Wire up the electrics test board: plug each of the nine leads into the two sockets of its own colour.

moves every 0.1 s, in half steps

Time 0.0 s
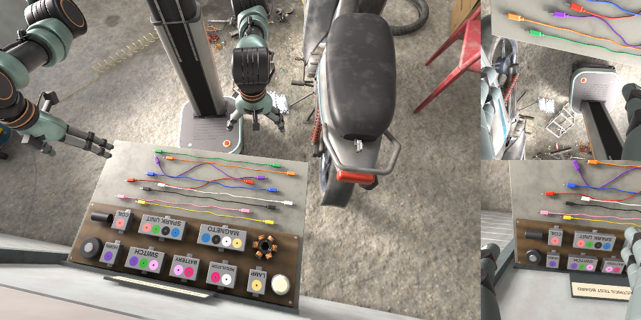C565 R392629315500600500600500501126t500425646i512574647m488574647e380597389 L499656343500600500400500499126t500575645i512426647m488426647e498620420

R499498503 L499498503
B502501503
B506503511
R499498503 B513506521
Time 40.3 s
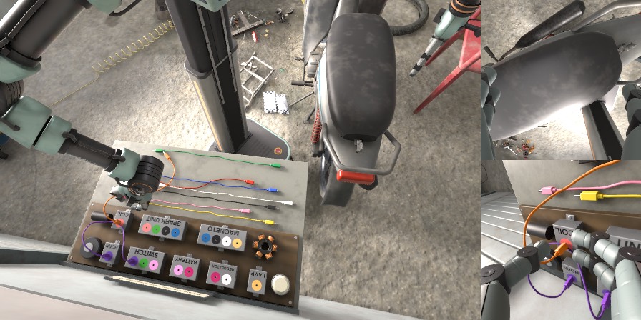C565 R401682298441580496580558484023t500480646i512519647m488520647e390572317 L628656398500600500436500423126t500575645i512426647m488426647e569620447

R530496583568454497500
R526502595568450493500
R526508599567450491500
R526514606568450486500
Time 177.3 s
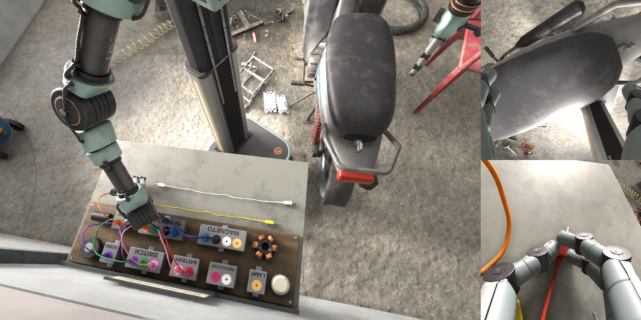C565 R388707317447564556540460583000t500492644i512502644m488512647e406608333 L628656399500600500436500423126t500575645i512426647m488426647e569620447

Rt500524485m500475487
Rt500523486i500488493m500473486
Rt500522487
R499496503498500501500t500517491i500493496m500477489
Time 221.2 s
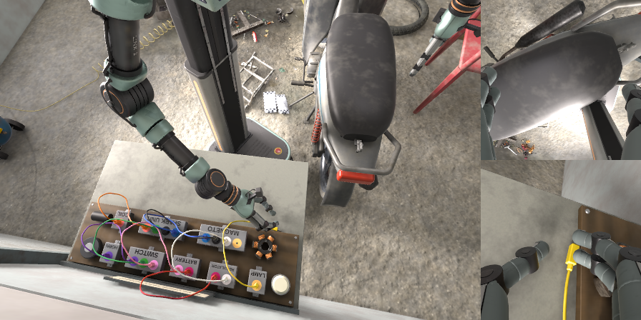C565 R509703286572562468493460409023t500480645i512519646m488520646e420622351 L628656399500600500436500423126t500575645i512426647m488426647e569620447

R503504492495542493500t500505499i500496499m500496499
R505502491494536491500t500501500i500499500m500499500
R504502494497526493500t500506498i500495499m500495499
R502500495499518496500t500499501i500501501m500500501
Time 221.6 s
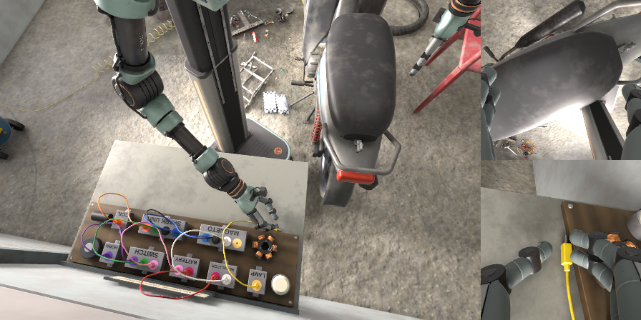C565 R510704284565557450471458414016t500484644i512516646m488517646e425624358 L628656399500600500436500423126t500575645i512426647m488426647e569620447

R499502496499514498500
R499500498499512498500
R500500500499508498500i500501500
R502498499499506498500
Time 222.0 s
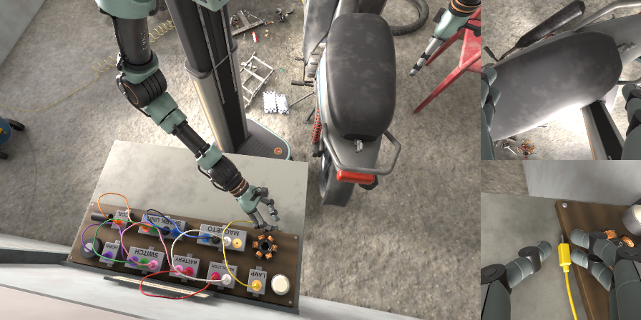C565 R510704284562556446465458416019t500481646i512518647m488518647e427625360 L628656399500600500436500423126t500575645i512426647m488426647e569620447

R500502500497506499500
R500504500497506499500
R498506501500506500500
R498504501500504500500
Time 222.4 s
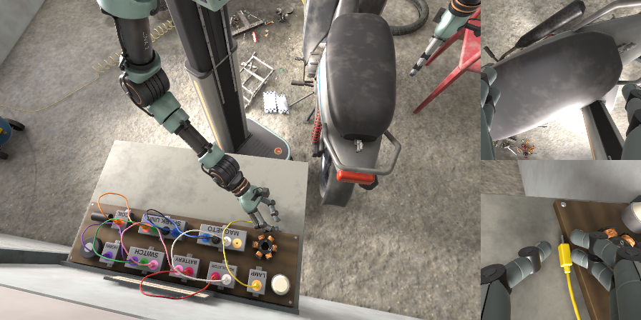C565 R511705283561555443461458418019t500481646i512518647m488517647e428625361 L628656399500600500436500423126t500575645i512426647m488426647e569620447

R497504503
hold
hold
R496502500501502502500
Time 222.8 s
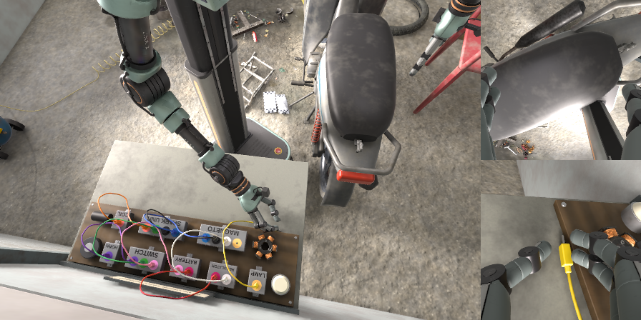C565 R511705283561555443461458418020t500481646i512518647m488518647e428626361 L628656399500600500436500423126t500575645i512426647m488426647e569620447

R496502500505502507500
R499502503511500513500
R500502506515500518500
R501502508519498521500
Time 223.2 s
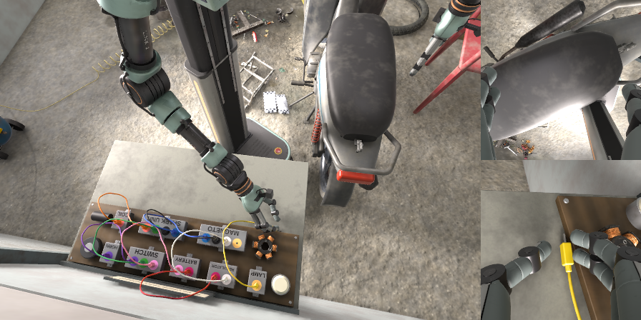C565 R511705284555565447464460415021t500481646i512518647m488521647e429626360 L628656399500600500436500423126t500575645i512426647m488426647e569620447

R502502510522494524500m500498499
R501502514519488521500m500496499
R498502518514484514500m500493498
R498500518507482506500
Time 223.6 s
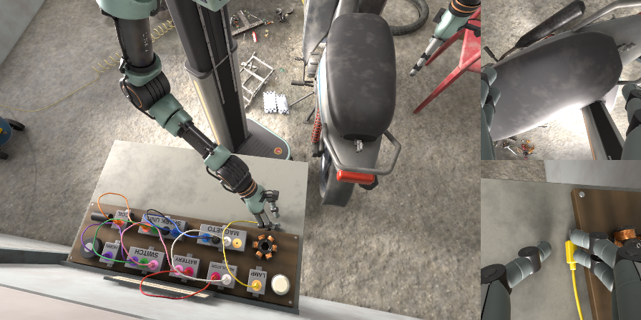C565 R512705286550576459477466409021t500481646i512518647m488520647e429626358 L628656399500600500436500423126t500575645i512426647m488426647e569620447

R498500518503482501500
R498500518499484498500m500496499
R499498513499484496500
R497494508496484491500m500496499
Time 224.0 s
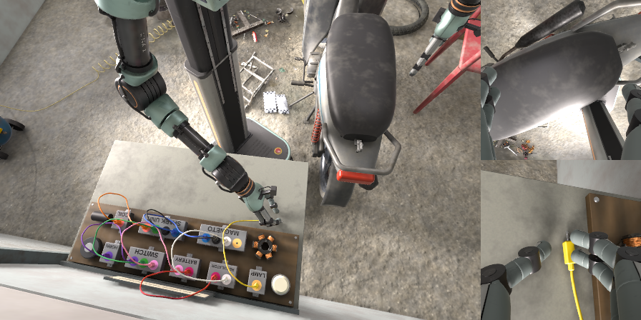C565 R512705289556575465487466407019t500481646i512518647m488518646e426625357 L628656399500600500436500423126t500575645i512426647m488426647e569620447

R494492500492486486500m500496499
R491492493492486484500m500499500
R489492487493486483500m500502501
R490492485494488485500
